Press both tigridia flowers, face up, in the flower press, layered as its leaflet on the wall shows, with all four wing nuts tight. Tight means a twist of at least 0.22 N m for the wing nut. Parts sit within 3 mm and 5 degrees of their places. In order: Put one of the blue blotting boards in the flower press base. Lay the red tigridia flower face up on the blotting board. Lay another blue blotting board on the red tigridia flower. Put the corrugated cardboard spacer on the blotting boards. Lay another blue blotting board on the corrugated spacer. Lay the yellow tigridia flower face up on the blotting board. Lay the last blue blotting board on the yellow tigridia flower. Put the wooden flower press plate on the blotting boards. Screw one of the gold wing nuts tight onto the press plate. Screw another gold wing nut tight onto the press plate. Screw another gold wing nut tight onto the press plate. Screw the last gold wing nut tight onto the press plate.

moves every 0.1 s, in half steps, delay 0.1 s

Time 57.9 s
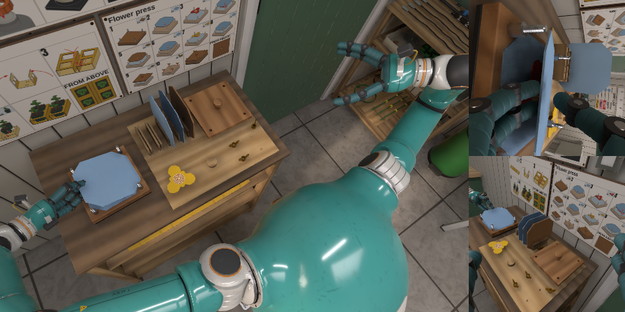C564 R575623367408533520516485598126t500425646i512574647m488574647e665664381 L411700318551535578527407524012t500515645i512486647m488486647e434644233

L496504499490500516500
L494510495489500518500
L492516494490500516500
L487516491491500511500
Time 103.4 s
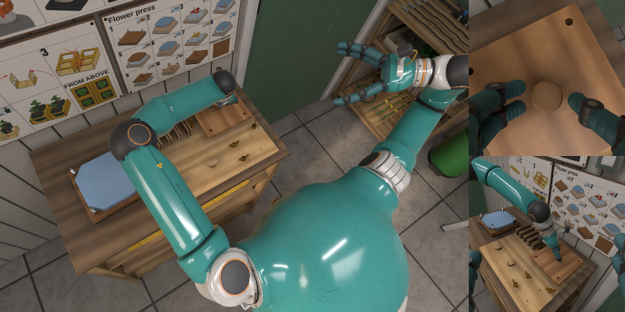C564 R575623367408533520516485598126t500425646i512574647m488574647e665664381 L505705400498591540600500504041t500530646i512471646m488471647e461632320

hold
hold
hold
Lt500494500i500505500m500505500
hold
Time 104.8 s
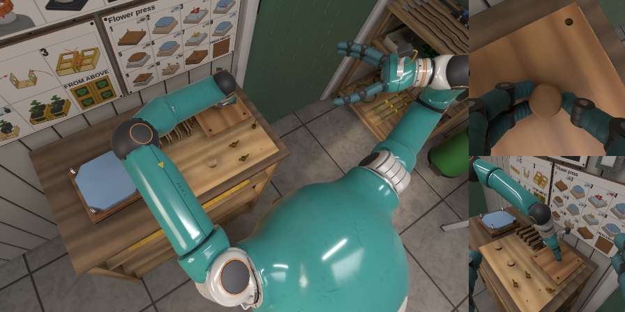C564 R575623367408533520516485598126t500425646i512574647m488574647e665664381 L505706400498591541600501504022t500519645i512481646m488480647e462632320

Li500517494m500518493
Lm500519493
hold
L500490500t500477489i500518493
L500474500m500520492
L500456500t500475489i500519493
L501444498t500476489i500520492
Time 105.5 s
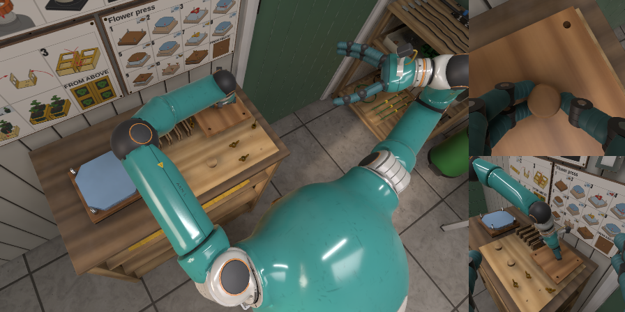C564 R575623367408533520516485598126t500425646i512574647m488574647e665664381 L504702400498591540600501504020t500519645i512481646m488482646e462630319

L502446499
L500458500
L500474500
L500488500
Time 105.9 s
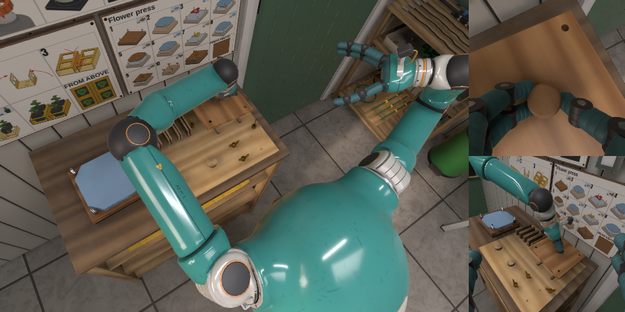C564 R575623367408533520516485598126t500425646i512574647m488574647e665664381 L505692400498591541600501504020t500519645i512481646m488482646e462627318

hold
hold
L491480492
L479460479500498500500
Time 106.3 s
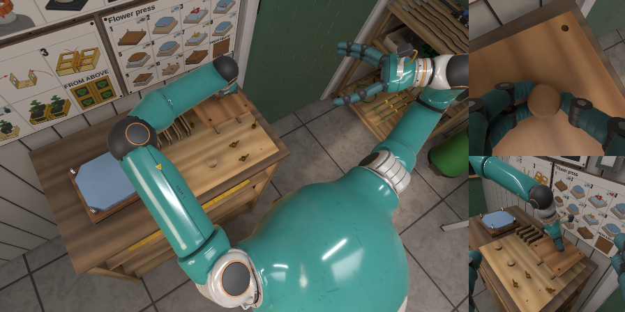C564 R575623367408533520516485598126t500425646i512574647m488574647e665664381 L504692400498591540600501504020t500519645i512481646m488482646e461626317

L454454457499496502500e469468451
L431460437498496507500e458468435
L416468423497494509500e448478424
L409474419495492510500e448484417
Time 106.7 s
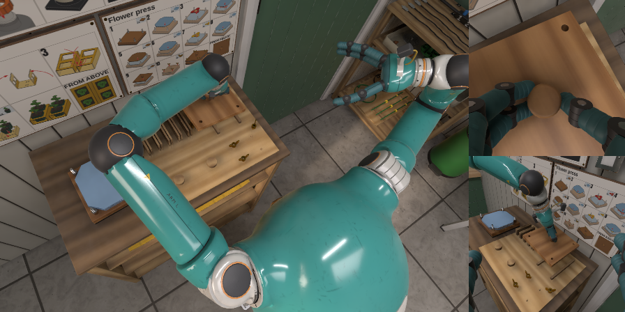C564 R575623367408533520516485598126t500425646i512574647m488574647e665664381 L493683389494592540600504507020t500519645i512481646m488482646e452620303

L406480417494494508500e450490411
L406486416496494507500e450498404
L405488414499496504500e452508395
L406490416502498501500e455518386
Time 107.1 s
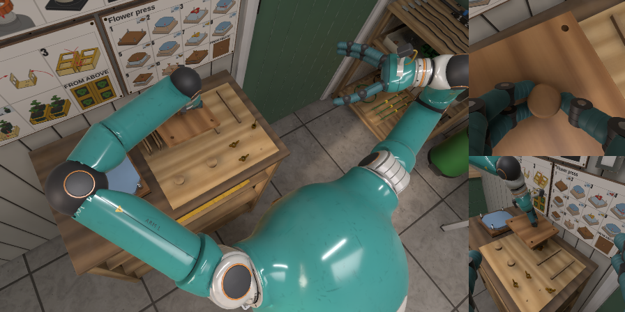C564 R575623367408533520516485598126t500425646i512574647m488574647e665664381 L472679371487592537599510511020t500519645i512481646m488482646e441620282

L406496416503498497500e462528382
L409496419505500494500e472532379
L409498421507502494500e482538378
L409500421508504491500e493544379
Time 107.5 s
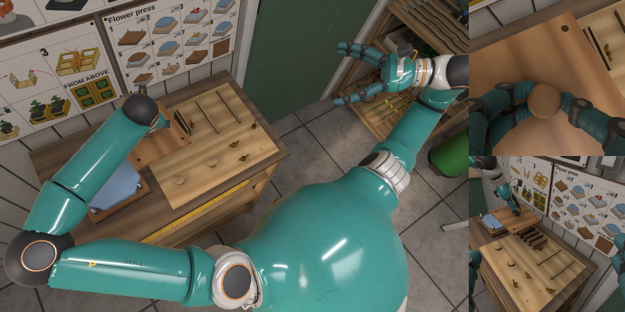C564 R575623367408533520516485598126t500425646i512574647m488574647e665664381 L452678352490591541599506512020t500519645i512481646m488482646e434627254

L411506420509504489500e505542384
L414512422509504489500
L420522428508504491500
L432532439507502494500
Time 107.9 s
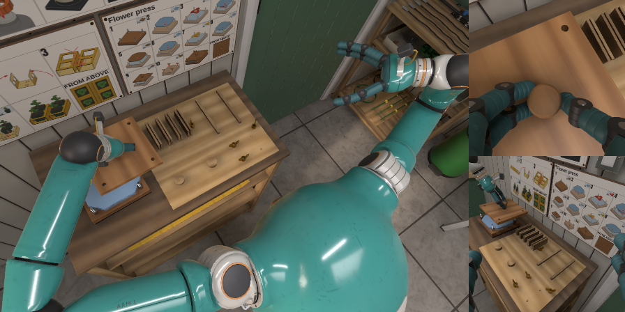C564 R575623367408533520516485598126t500425646i512574647m488574647e665664381 L433680335499588548600497509020t500519645i512481646m488482646e437636231

L457534461
L480532481
L494518495500500500500
L498504499
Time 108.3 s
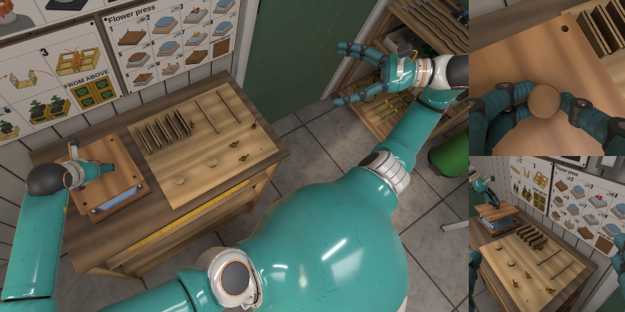C564 R575623367408533520516485598126t500425646i512574647m488574647e665664381 L425688327501587550600494508020t500519645i512481646m488482646e438639225

hold
hold
L502498499
L504502499
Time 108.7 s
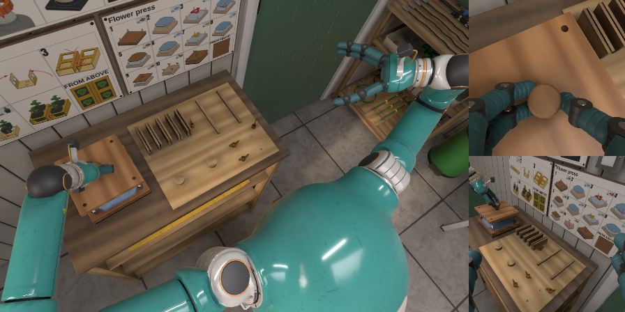C564 R575623367408533520516485598126t500425646i512574647m488574647e665664381 L424688327501587550600494508020t500519645i512481646m488482646e438639225

L504506499502502499500
L506508498
L506508498
L506508498499500498500
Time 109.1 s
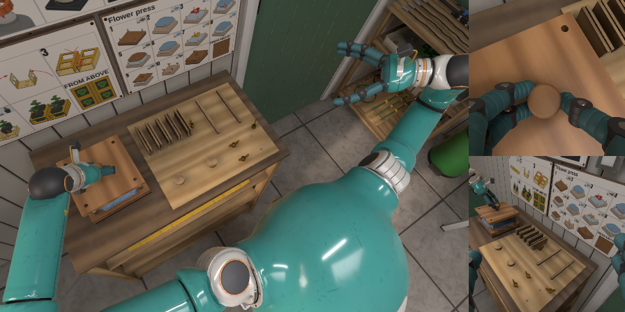C564 R575623367408533520516485598126t500425646i512574647m488574647e665664381 L425690327502586551600494507020t500519645i512481646m488482646e439639225

L504508499
L500508500
L500508500
L500508500
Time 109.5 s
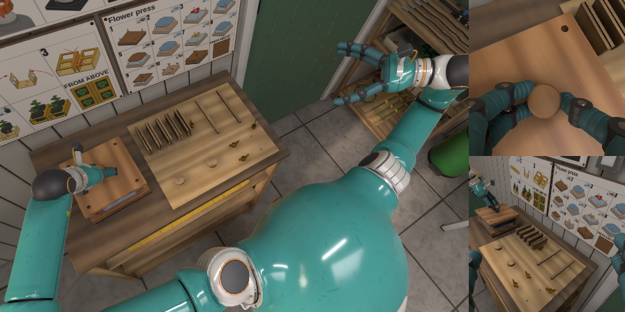C564 R575623367408533520516485598126t500425646i512574647m488574647e665664381 L426692327502586550599493507020t500519645i512481646m488482646e439639225

L500508500
L500508500
L502508499
L502508499
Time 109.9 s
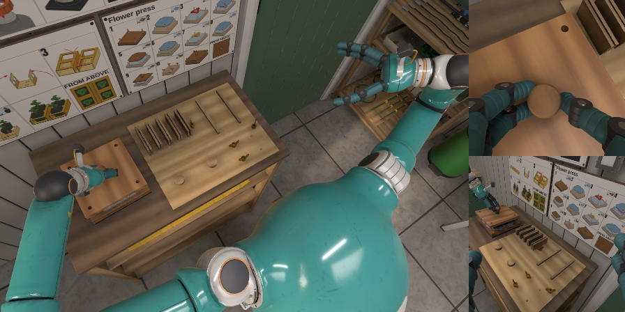C564 R575623367408533520516485598126t500425646i512574647m488574647e665664381 L426694327502586550599493507020t500519645i512481646m488482646e438639225

L499510498
L499510498
L500508500t500477490
L500508500
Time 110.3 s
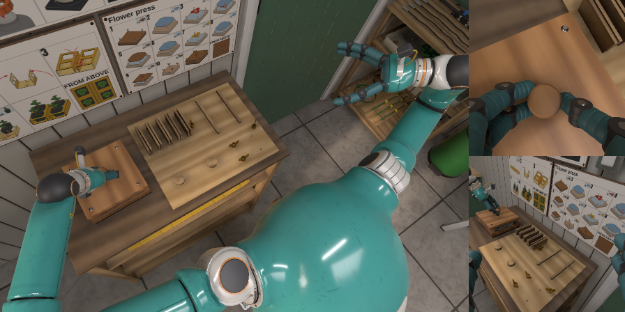C564 R575623367408533520516485598126t500425646i512574647m488574647e665664381 L426697327502586550599493507020t500519645i512481646m488482646e438639225

L500506500
L500504500
L502502499
hold
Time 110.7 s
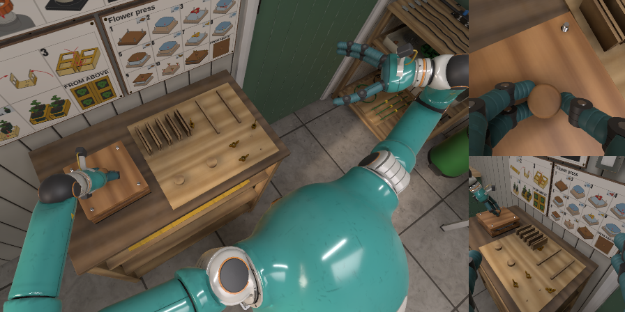C564 R575623367408533520516485598126t500425646i512574647m488574647e665664381 L426698327502586550599493507020t500519645i512481646m488482646e438639225

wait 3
L500500500t500483493i500515494m500513495
Lt500495499i500505499m500504499
Lt500501500i500499500m500499500
Lt500502500i500498500m500498500
Lt500503500i500497500m500497500
Lt500504500i500496500m500496500
Lt500508500i500493500m500492500
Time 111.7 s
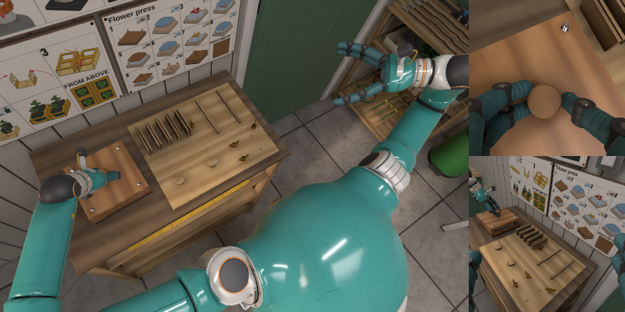C564 R575623367408533520516485598126t500425646i512574647m488574647e665664381 L426698327502586550599493507028t500523646i512477646m488478647e438639225

Lt500506500i500495500m500494500
hold
hold
L499496496
L498480486
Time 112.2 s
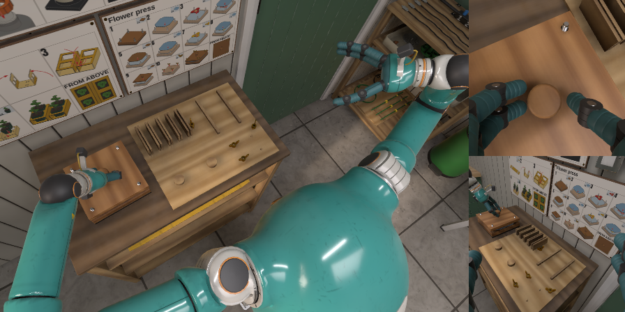C564 R575623367408533520516485598126t500425646i512574647m488574647e665664381 L426698327502586550599493507039t500529646i512472646m488472647e438639225

L502464480
L511456488499496496500
L526458503498488494500
L557472524495474491500
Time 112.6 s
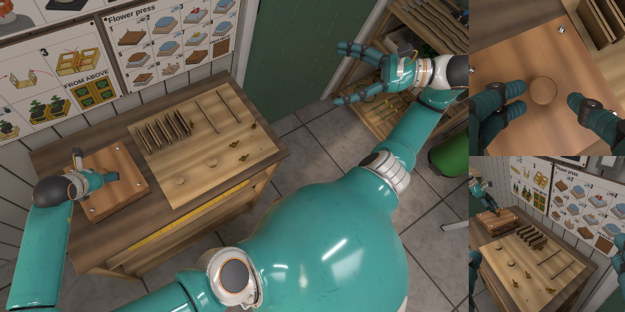C564 R575623367408533520516485598126t500425646i512574647m488574647e665664381 L427690324502586550599491510039t500529646i512472646m488472647e440639222

L585484539494462487500
L597494544493454485500
L599502545495448485500
L599506545495444485500e480468592
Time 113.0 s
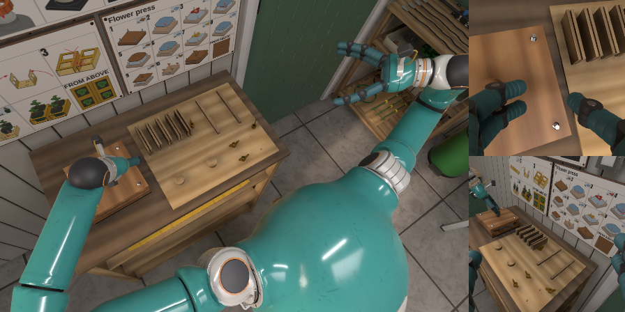C564 R575623367408533520516485598126t500425646i512574647m488574647e665664381 L446688332495589546591485539039t500529646i512472646m488472647e435635235

L596508542497442482500e488462606
L595508545496438480500e496458620
L599514545493434475500e508458638
L602514549490430474500e523460646
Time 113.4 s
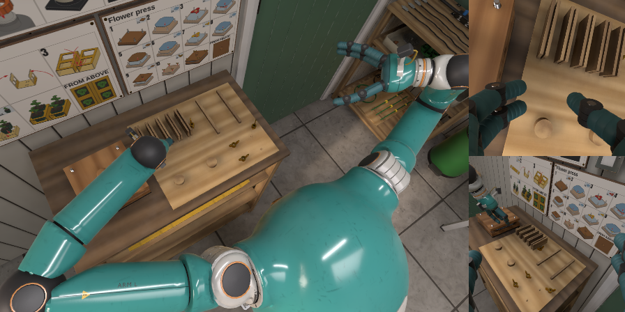C564 R575623367408533520516485598126t500425646i512574647m488574647e665664381 L467690342488592538561477576039t500529646i512472646m488472647e435626262

L603516551490426474500e537466645
L605520550488426472500e550476639
L607520549485428471500e559486628
L607524549481432472500e565498618
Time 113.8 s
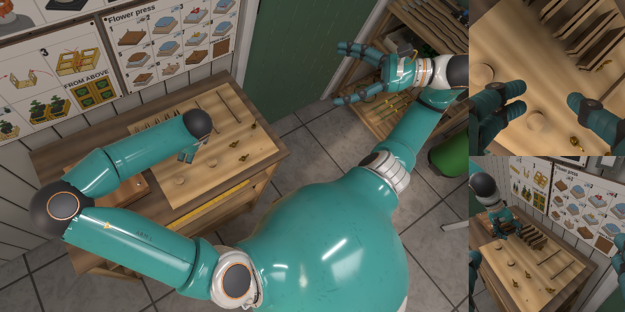C564 R575623367408533520516485598126t500425646i512574647m488574647e665664381 L489694353489597522507478597039t500529646i512472646m488472647e445621293

L607528549480436475500e569510611
L600536547479444479500e569518598
L590544542483452484500
L568546532486464489500
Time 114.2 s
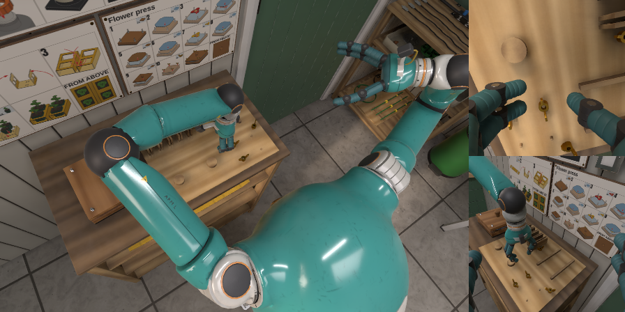C564 R575623367408533520516485598126t500425646i512574647m488574647e665664381 L512701363499600504460496592039t500529646i512472646m488472647e461624316

L539540518493478496500
L517530507498488499500
hold
hold
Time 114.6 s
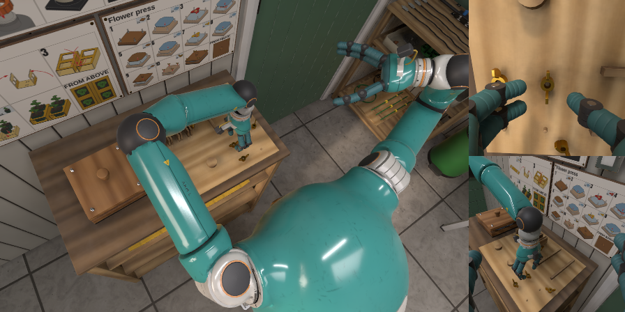C564 R575623367408533520516485598126t500425646i512574647m488574647e665664381 L520708367501600498446502584039t500529646i512472646m488472647e466628321

hold
hold
Lt500496500i500504500m500504500
Lt500495500i500510500m500505500
Lt500495500i500505500m500505500
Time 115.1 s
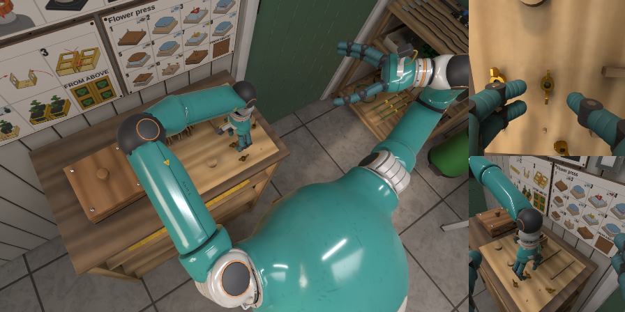C564 R575623367408533520516485598126t500425646i512574647m488574647e665664381 L520708367502600499446502584036t500527646i512474646m488474647e465628321

Lt500495500i500505500m500505500
Lt500495500i500504500m500505500
Lt500498500i500502500m500502500
Lt500492497i500506498m500506498
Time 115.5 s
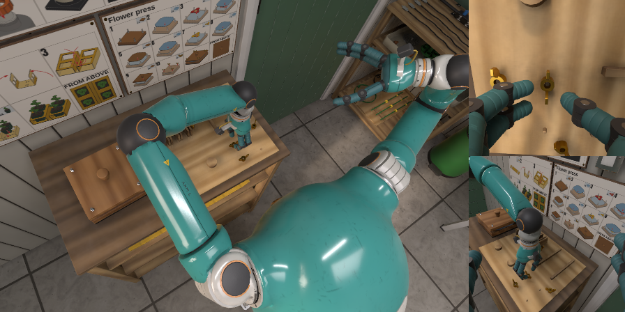C564 R575623367408533520516485598126t500425646i512574647m488574647e665664381 L520708367502600499446502584023t500521646i512481646m488480647e465628321

Lt500497499i500502499m500502499
L498504501t500493498i500505499m500505499
L496516501498500499500t500502501i500499501m500499501
L492530502493500498500t500498500i500502500m500502500
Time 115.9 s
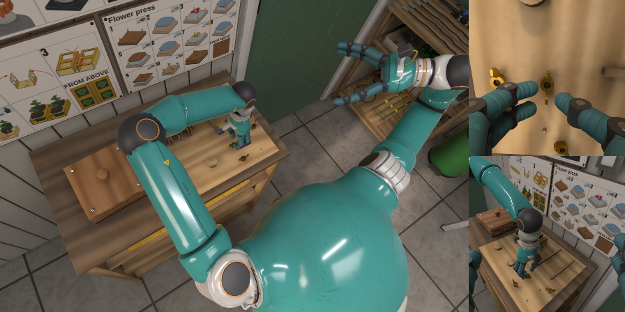C564 R575623367408533520516485598126t500425646i512574647m488574647e665664381 L520709367502600498446502584014t500515644i512485645m488483645e465629321

L494532502t500504502i500497501m500498501
L500526500t500503501i500498501
L501514498
hold
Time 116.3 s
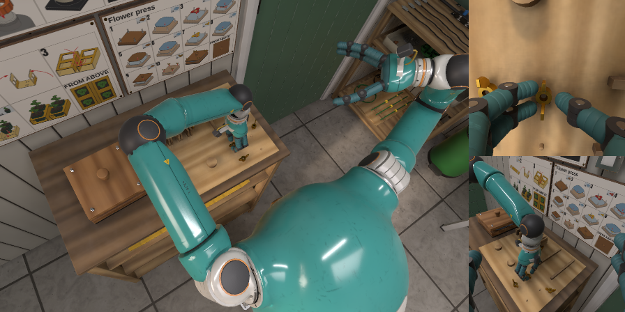C564 R575623367408533520516485598126t500425646i512574647m488574647e665664381 L519715367503600495446505584018t500518645i512483646m488482646e465633323

hold
hold
Lt500496500i500505500m500505500
hold
Lt500496500i500505500m500505500
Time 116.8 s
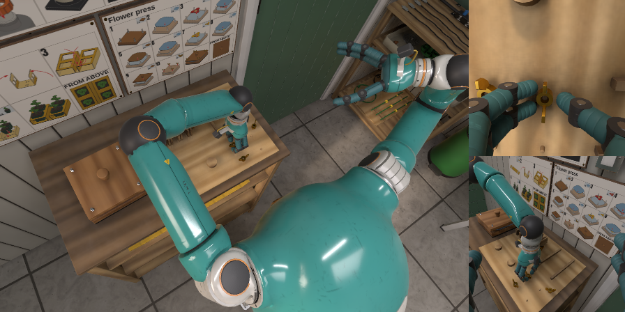C564 R575623367408533520516485598126t500425646i512574647m488574647e665664381 L519715367502600496446505584014t500516645i512485647m488485647e465632323

Lt500496500i500505500m500505500
Lt500496500i500505500m500505500
Lt500501500i500506500m500501500
Lt500498499i500502499m500502499
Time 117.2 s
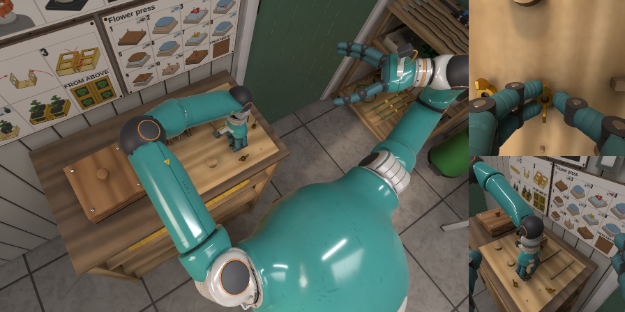C564 R575623367408533520516485598126t500425646i512574647m488574647e665664381 L519715367502600496446505584009t500515646i512489647m488488647e465632323

Lt500494497i500504497m500505497
Lt500489496i500506497m500508497
Lt500489496i500507497m500508497
hold
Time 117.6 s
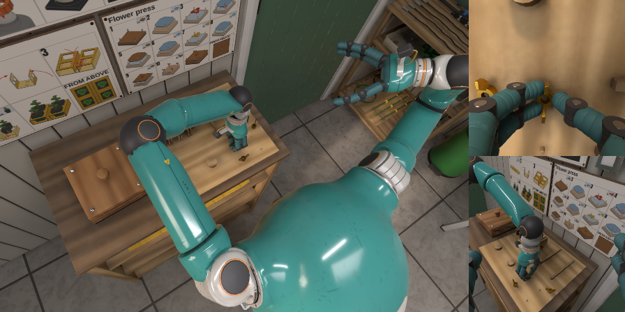C564 R575623367408533520516485598126t500425646i512574647m488574647e665664381 L519715367502600496446505584006t500513645i512490646m488488646e465632323

Lm500508497
hold
hold
L500490500
L501472502
